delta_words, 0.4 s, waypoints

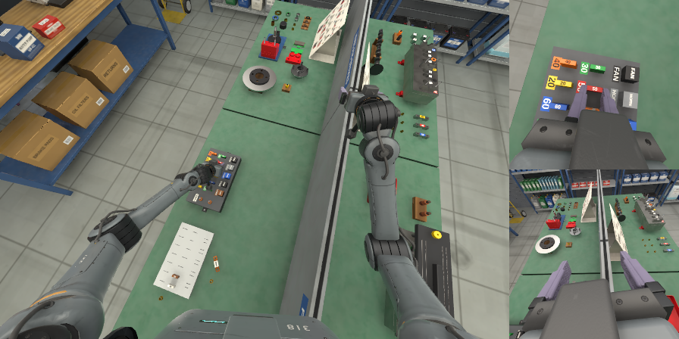R 343 463 450, 23 49 84, 97 -9 -22, 94. L -193 907 383, 19 79 58, 95 0 -32, 28. Base. Camera 974, 0 93 36, 100 0 0

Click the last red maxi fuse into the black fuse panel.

R near 1 tipaway 0 L left 1 down 8 near 5 tipnear 2 tipleft 1 close 28 B500500500
